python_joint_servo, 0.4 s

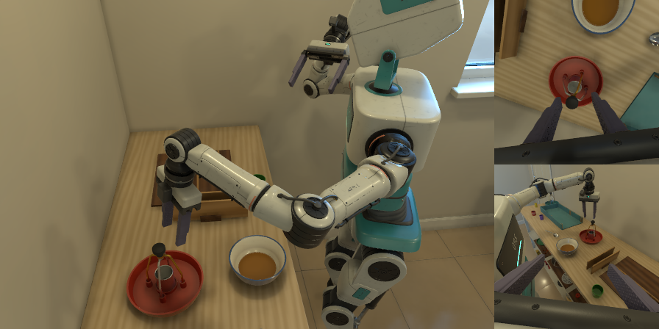R joints 54 37 14 144 -65 102 28, 270 -118 393, 28 82 -50, 92 -38 -10, 128. L joints 97 57 -81 78 -97 97 -111, 554 422 224, 17 7 -98, -74 66 -9, 61. Torso joints 390. Base. Camera 242 1018 930, 16 -78 -61, -98 -21 0
right.servo_j([0.941, 0.644, 0.246, 2.512, -1.127, 1.784, 0.492])
right.gripper.move(0.128)
left.servo_j([1.689, 1.001, -1.411, 1.367, -1.686, 1.698, -1.945])
left.gripper.move(0.061)
torso.move(0.390)
base.move(0.000, 0.000, 0.000)

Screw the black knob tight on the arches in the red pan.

right.servo_j([0.941, 0.644, 0.244, 2.512, -1.129, 1.784, 0.492])
left.servo_j([1.682, 1.222, -1.379, 1.834, -1.761, 1.632, -1.713])
